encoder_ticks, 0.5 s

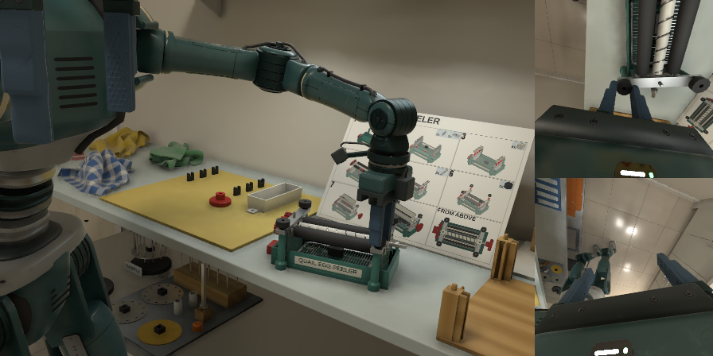R joints 12 116 13 117 -55 99 -150, 303 -373 1243, 0 0 -100, 0 -100 0, 110. L joints 83 28 -95 72 86 -80 -165, 556 164 955, 0 0 -100, 49 87 0, 24. Torso joints 476. Base. Camera 481 -707 1304, -14 95 -28, 99 16 4
2184,3370,2193,3378,1420,3176,341,110,2993,2367,967,2869,3031,1137,174,24,476,0,0,2048

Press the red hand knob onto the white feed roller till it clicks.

2184,3370,2193,3379,1419,3176,341,110,2992,2367,967,2869,3031,1137,163,35,476,0,0,2048
